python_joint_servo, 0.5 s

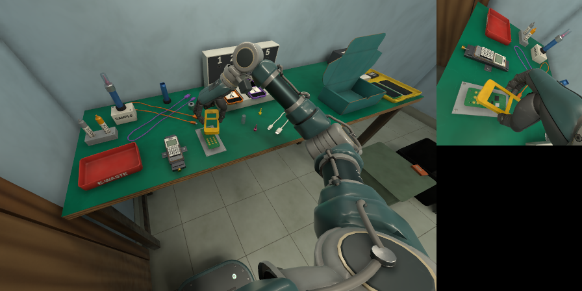R joints 59 47 -37 96 91 -89 -32, 542 -162 79, -1 0 -100, 32 95 0, 43, tips 15 17 124, 23 75 125, 6 75 125, -10 43 56, -22 41 51. Torso joints 536. Camera 126 -31 454, 60 -23 -76, -35 -94 0
arm.servo_j([1.028, 0.812, -0.646, 1.667, 1.586, -1.551, -0.554])
arm.gripper.move(0.043)
arm.move_thumb(0.015, 0.017, 0.124)
arm.move_index(0.023, 0.075, 0.125)
arm.move_middle(0.006, 0.075, 0.125)
arm.move_ring(-0.010, 0.043, 0.056)
arm.move_little(-0.022, 0.041, 0.051)
torso.move(0.536)

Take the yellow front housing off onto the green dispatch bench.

arm.servo_j([0.913, 0.935, -0.593, 1.593, 1.558, -1.451, -0.608])
arm.gripper.move(0.029)
arm.move_thumb(0.019, 0.064, 0.105)
arm.move_index(0.021, 0.050, 0.118)
arm.move_middle(0.005, 0.052, 0.116)
arm.move_ring(-0.011, 0.043, 0.056)
arm.move_little(-0.021, 0.041, 0.051)
